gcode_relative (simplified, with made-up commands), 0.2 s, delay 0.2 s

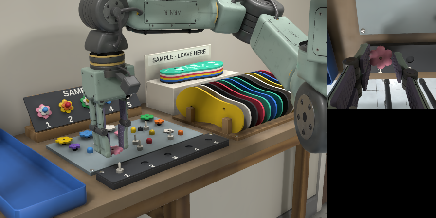R 571 194 60, 1 -1 -100, 0 -100 1, 33. Base. Camera -98 581 357, 76 -58 -29, -61 -79 -3

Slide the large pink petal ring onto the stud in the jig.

G91 G1 X0.0 Y0.0 Z0.0 A0.0 B0.0 C0.0 S23.7
